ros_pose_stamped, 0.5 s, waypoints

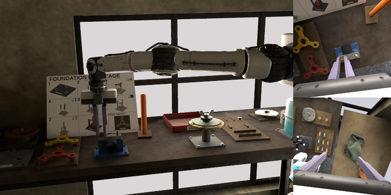R 347 -480 324, 0 0 -100, 0 -100 0, 128. L 373 729 90, 0 0 -100, -18 -98 0, 16. Base. Camera -718 797 471, 95 -22 -22, -23 -97 -3
right_pose: {position: {x: 0.3473, y: -0.4799, z: 0.3235}, orientation: {x: 1.000, y: 0.000, z: 0.000, w: 0.000}}
right_gripper: {position: 0.1280}
left_pose: {position: {x: 0.3730, y: 0.7287, z: 0.0903}, orientation: {x: -0.996, y: 0.090, z: -0.001, w: 0.001}}
left_gripper: {position: 0.0162}
base: {forward: 0.0000, left: 0.0000, turn_left: 0.000}

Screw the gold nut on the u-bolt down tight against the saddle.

right_pose: {position: {x: 0.3473, y: -0.4800, z: 0.3235}, orientation: {x: 1.000, y: 0.000, z: 0.000, w: 0.000}}
left_pose: {position: {x: 0.3730, y: 0.7285, z: 0.0903}, orientation: {x: -0.784, y: 0.621, z: 0.003, w: 0.001}}
left_gripper: {position: 0.0002}
base: {forward: 0.0000, left: 0.0001, turn_left: 0.000}
